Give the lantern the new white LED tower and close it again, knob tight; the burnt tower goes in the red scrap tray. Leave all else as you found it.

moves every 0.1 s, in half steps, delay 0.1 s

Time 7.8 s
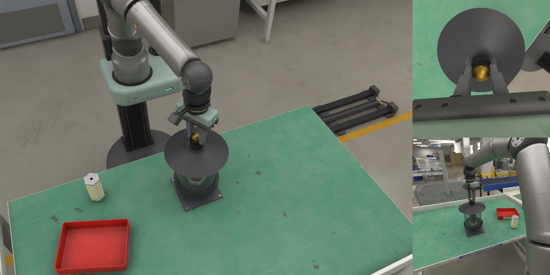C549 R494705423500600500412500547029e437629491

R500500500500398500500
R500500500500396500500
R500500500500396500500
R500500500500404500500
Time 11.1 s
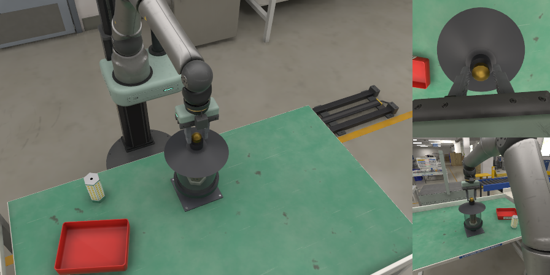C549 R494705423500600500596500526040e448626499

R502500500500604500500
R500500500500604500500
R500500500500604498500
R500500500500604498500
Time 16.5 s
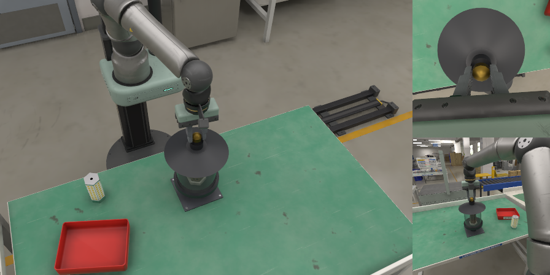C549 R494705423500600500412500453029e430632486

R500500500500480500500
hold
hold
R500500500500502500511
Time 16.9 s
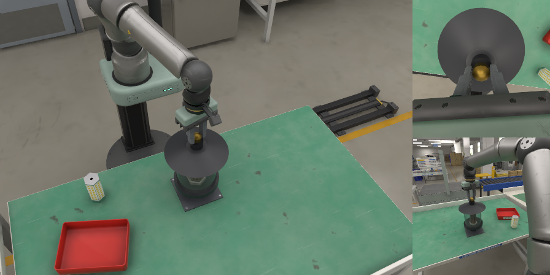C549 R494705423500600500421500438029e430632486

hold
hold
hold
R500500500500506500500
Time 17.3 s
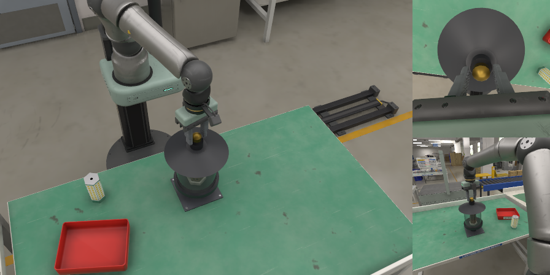C549 R494705423500600500421500439040e430632486

R500500500500544500500
R500500500500584500500
R500500500500600500500
R500500500500602500500
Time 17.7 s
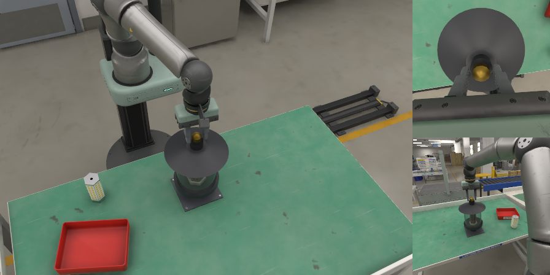C549 R494705423500600500403500478040e432631488

R502500500500604500500
R500500500500604500500
R500498500500604500500
R500500500500604500500
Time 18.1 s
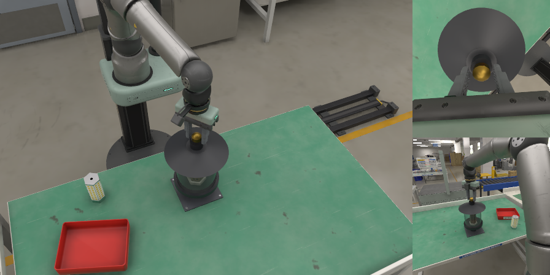C549 R494705423500600500422500563040e438629492

R500500500500604500500
R500500500500604500500
R500500500500604500500
R500500500500602500500
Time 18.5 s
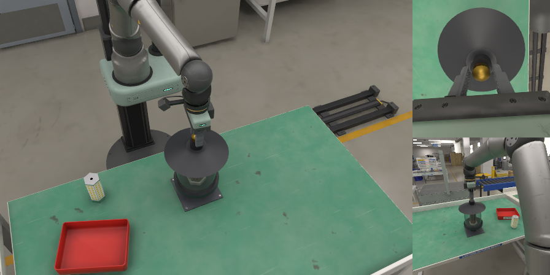C549 R494705423500600500481500598040e441628494

R500500500500602500500
R500500500500604500500
R500500500500604500500
R500500502500604500500
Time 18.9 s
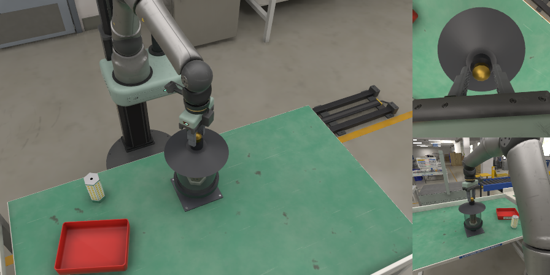C549 R494705423500600500557500582040e445627497

R500500500502604500500
R500500500500604500500
R500502500500602500500
R500500502500602500500
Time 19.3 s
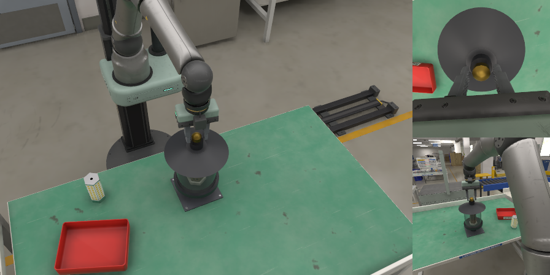C549 R494705423500600500599500516040e448627499

R500500500500604500500
R500500500500604500500
R500500500500604500500
R500500500500604500500e508498506
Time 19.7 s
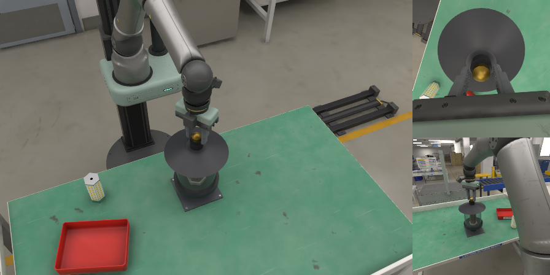C549 R494705423500600500580500440040e452626501

R500500500500604500500
R498500498500602500500
R502500500500602500500
R500500500500604500500
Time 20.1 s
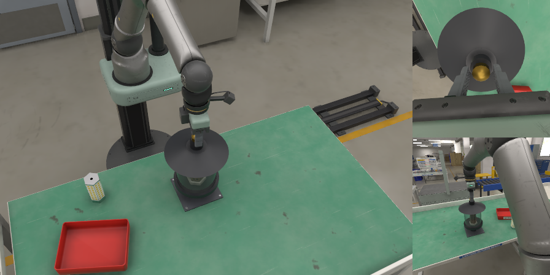C549 R494705423500600500503500400040e456627503

R500500500500604500500
R500500500500604500500
R500500500500604500500
R500500500500596500500
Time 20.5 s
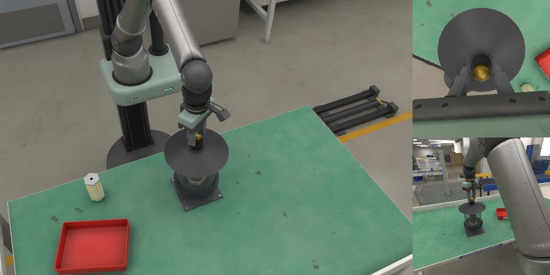C549 R494705423500600500438500422040e459627504

R500500500500558502500
R500500500500520502500
hold
R500500500498500500460
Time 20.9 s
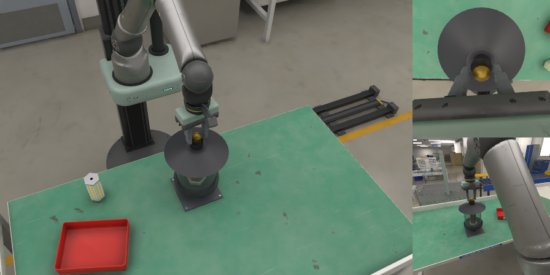C549 R494705423500600500414500450040e461628505

R500500500
R500500500500498500500
hold
hold
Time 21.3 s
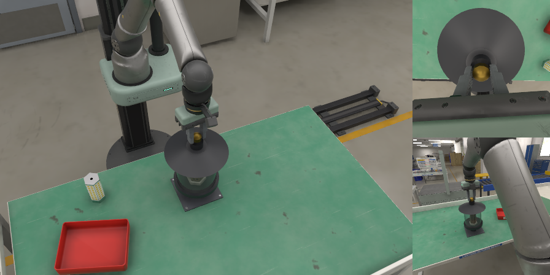C549 R494705423500600500414499449029e461627506

hold
R500500500500456500500
R500500500500412500500
R500500500500398500500
R500500500502396500500
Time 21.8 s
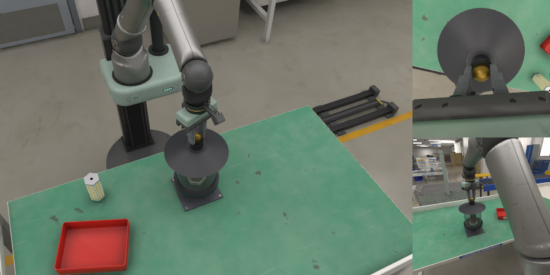C549 R494705423500600499443499418029e459627504

R500500500502396500500
R500500500500396500500
R500500500500396500500
R500500500500396500500
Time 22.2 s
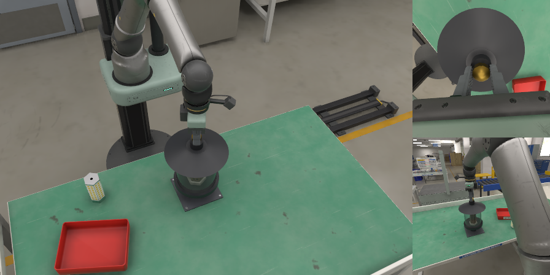C549 R494705423500600500510500400029e456626503

R500500500500396500500
R500500500500396500500
R500500500500396500500
R500500500500396500500
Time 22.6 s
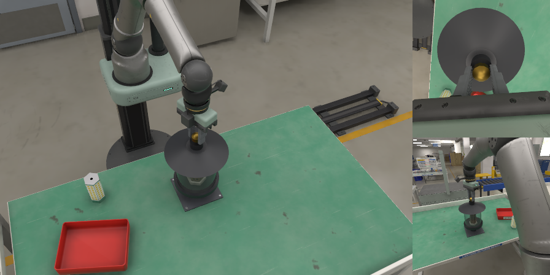C549 R494705423500600500584500446029e451626501

R500500500500396500500
R500500500500396500500
R500500500500396500500
R500500500500396502500
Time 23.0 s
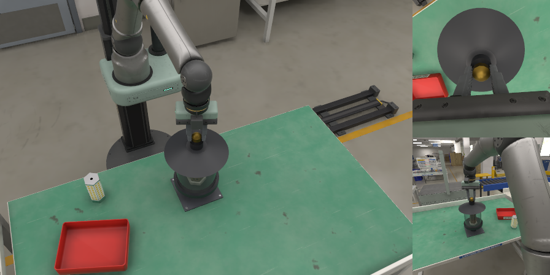C549 R494705423501600500599499513029e449626499

R500500500500396502500
R500500500500396500500
R500500500500398500500
R500500500500396500500e478504485
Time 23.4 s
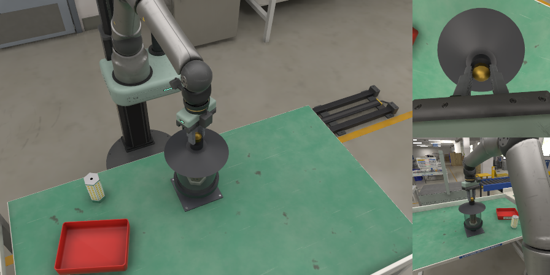C549 R494705423500600500551500586029e444627496

R500500500500396500500
R500500500500396500500
R500500500500396500500
R500500500500396500500
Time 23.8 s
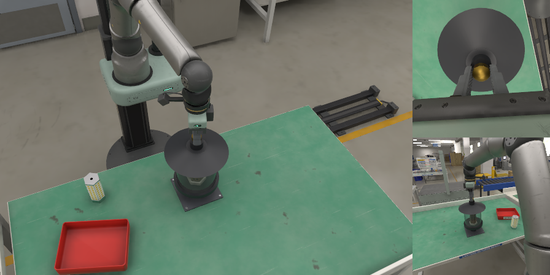C549 R494705423500600500483500599029e441628494

R500500500500396500500
R500500500500396500500
R500500500500396500500
R500500500500396500500
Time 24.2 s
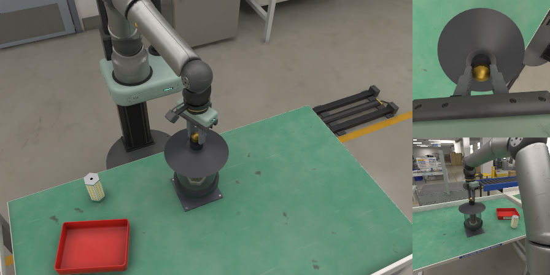C549 R494705423500600500412500548029e436629491

R500500500500396500500
R500500500500398500500
R500500500500398500500
R500500500500404500500
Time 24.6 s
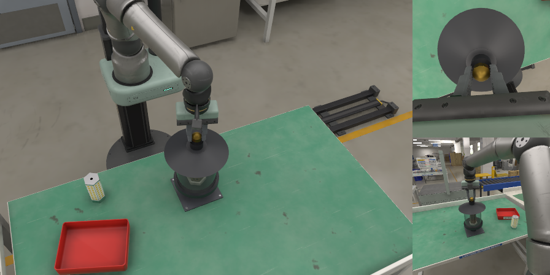C549 R494705423500600500402500480029e433631488

R500500500500440500500
R500500500500480500500
hold
hold
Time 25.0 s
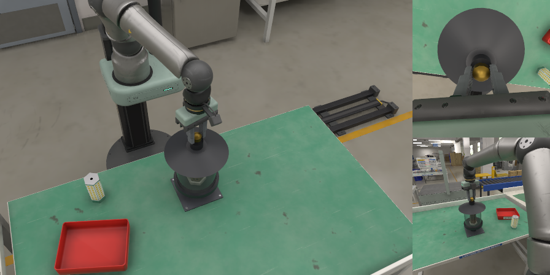C549 R494705423500600500421500438029e431632486

R500500500500500500511
hold
hold
hold
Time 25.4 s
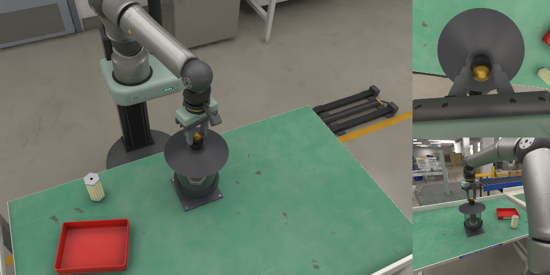C549 R494705423500600500421500438040e431632486

R500500500500524500500
R500500500500566500500
R500498500500594500500
R500498502500604500500
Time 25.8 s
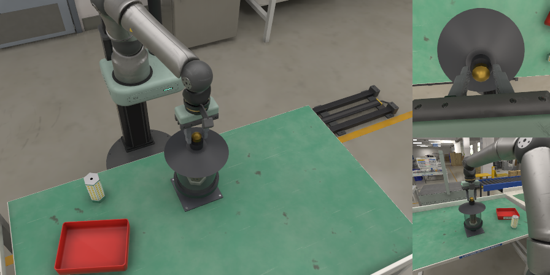C549 R494705423500600500405500468040e432631487

R500500500500604500500
R500500500500604500500
R500500500500604500500e514494510
R500500500500604500500
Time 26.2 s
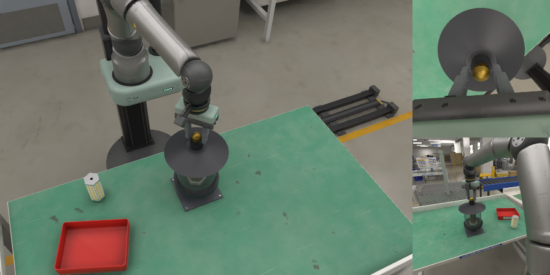C549 R494704423500600500416500554040e437629491

R500500500500604500500
R500500500500602500500
R500500500500602500500
R500500500500604500500
